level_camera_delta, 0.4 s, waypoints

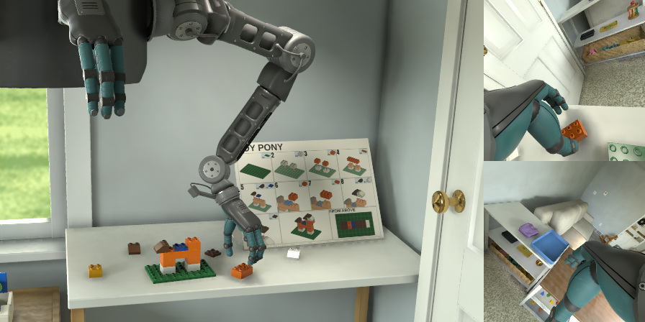R -178 180 958, 0 100 0, 41 0 -91, 96, tips 15 -12 123, 21 106 124, 4 106 125, -13 107 122. L 22 699 1684, 0 100 0, -79 0 62, 56, tips 15 -11 124, 23 -82 126, 6 -82 125, -10 -40 66. Base. Camera 1535, 1 26 97, 100 -3 0

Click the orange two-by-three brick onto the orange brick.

R500500500 L500525503500501500487t500493500i500507500m500507500r500500500 B500500500
